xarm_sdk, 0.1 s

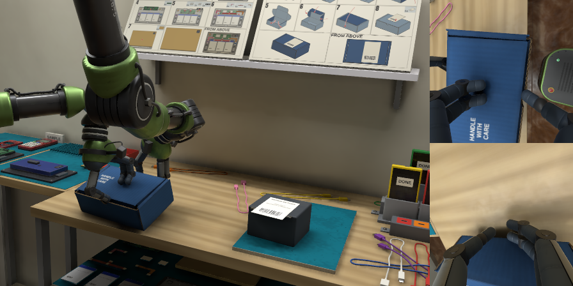R 540 33 883, -1 24 -97, 6 -97 -24, 18, tips 0 -18 145, 12 17 147, -12 16 146. L 404 8 900, 38 -19 -91, -92 -6 -38, 52, tips 0 39 130, 12 -31 131, -12 -28 129. Base. Camera -381 -788 1308, 81 53 -24, 56 -83 5
right.set_servo_cartesian([539.9, 32.6, 882.7, -166.1, 0.0, 3.2])
right.set_gripper_position(120)
right.move_thumb(0.0, -18.2, 145.2)
right.move_index(11.5, 17.0, 146.7)
right.move_middle(-11.5, 16.4, 146.3)
left.set_servo_cartesian([404.0, 8.5, 899.6, -157.5, -11.2, -91.1])
left.set_gripper_position(348)
left.move_thumb(0.0, 38.9, 130.3)
left.move_index(11.5, -31.3, 130.7)
left.move_middle(-11.5, -28.3, 129.0)
base.move(0.0, 0.0, 0.0)

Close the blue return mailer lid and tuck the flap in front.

right.set_servo_cartesian([541.4, 32.5, 882.3, -166.1, 0.0, 3.2])
right.move_thumb(0.0, -17.6, 145.3)
right.move_index(11.5, 16.9, 146.7)
right.move_middle(-11.5, 17.4, 146.3)
left.set_servo_cartesian([404.1, 8.7, 890.2, -156.5, -11.3, -91.2])
left.set_gripper_position(426)
left.move_thumb(0.0, 57.9, 132.3)
left.move_index(11.5, -31.6, 130.6)
left.move_middle(-11.5, -33.3, 131.0)
base.move(0.2, 0.0, 0.0)
